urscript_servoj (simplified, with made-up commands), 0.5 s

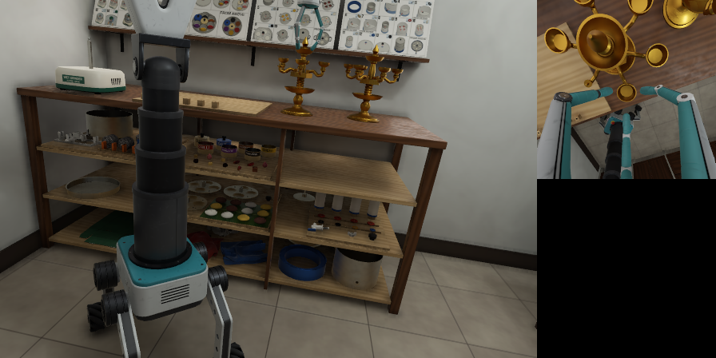R joints 66 126 -65 102 -76 90 -16, 200 -631 1083, 1 -1 -100, -100 7 -1, 60, tips 0 -37 199, 32 18 200, -32 18 199. Torso joints 379. Base. Camera -965 267 1016, 78 -53 -33, -53 -84 10
servoj([1.1547, 2.1950, -1.1387, 1.7830, -1.3186, 1.5664, -0.2843])
rq_move(167)
set_thumb([0.000, -0.037, 0.199])
set_index([0.032, 0.018, 0.200])
set_middle([-0.032, 0.018, 0.199])
set_torso([0.379])
set_base([0.000, 0.000, 0.0000])

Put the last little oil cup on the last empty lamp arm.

servoj([1.1466, 2.1878, -1.1236, 1.7810, -1.3177, 1.5763, -0.2754])
rq_move(166)
set_middle([-0.033, 0.018, 0.200])
set_base([0.007, 0.005, 0.0206])
